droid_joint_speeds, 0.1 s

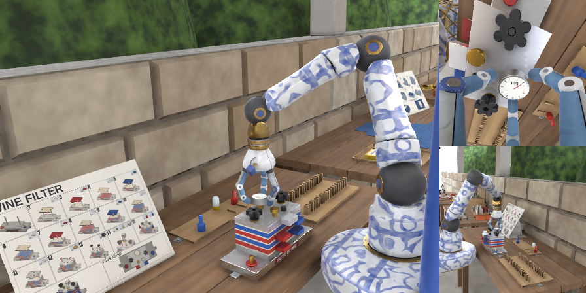R joints 51 27 81 119 -31 60 54, 410 96 157, 1 -1 -100, 99 -15 1, 54, tips 0 -35 146, 31 17 146, -30 17 146. Torso joints 481. Base. Camera -229 998 630, 63 -73 -28, -77 -64 -5

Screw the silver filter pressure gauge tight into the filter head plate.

[0.06, 0.44, 0.36, 0.02, -0.47, 0.26, -1.53, 0.62, 0.000, 0.000, 0.000, 0.000, 0.000, 0.000, 0.000, 0.000, 0.000, -0.002, 0.000, 0.000, 0.00]
